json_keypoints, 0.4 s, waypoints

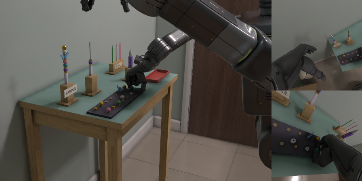R 489 -244 2, 0 0 -100, 88 -47 0, 8, tips 18 31 106, 18 64 108, 6 43 74, -10 40 66, -22 39 60. L 502 53 377, 0 0 -100, -100 0 0, 96, tips 15 12 123, 21 -106 124, 4 -106 125, -13 -107 122, -28 -104 102. Camera 155 1012 507, 24 -90 -36, -96 -26 1
{"right": {"points": [489.3, -244.6, 121.7, 477.1, -237.7, 1.7, 501.4, -250.6, 1.6], "thumb": [17.7, 30.9, 106.1], "index": [17.6, 63.6, 107.7], "middle": [5.8, 43.3, 73.8], "ring": [-10.0, 40.0, 66.1], "little": [-21.6, 38.8, 59.5]}, "left": {"points": [501.9, 53.3, 496.7, 443.5, 53.3, 376.9, 559.5, 53.5, 376.6], "thumb": [15.0, 12.0, 123.1], "index": [21.1, -105.6, 124.2], "middle": [4.0, -106.2, 125.3], "ring": [-12.5, -106.9, 121.5], "little": [-28.1, -104.4, 102.2]}}

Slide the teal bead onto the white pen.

{"right": {"points": [489.4, -244.6, 121.8, 479.7, -239.1, 1.8, 498.8, -249.1, 1.8], "thumb": [17.7, 34.6, 106.4], "index": [18.3, 55.8, 108.0], "middle": [5.7, 43.5, 74.1], "ring": [-10.1, 40.7, 65.3], "little": [-21.4, 38.8, 59.5]}, "left": {"points": [501.7, 53.5, 496.8, 443.5, 53.4, 376.9, 559.5, 53.5, 376.7]}}
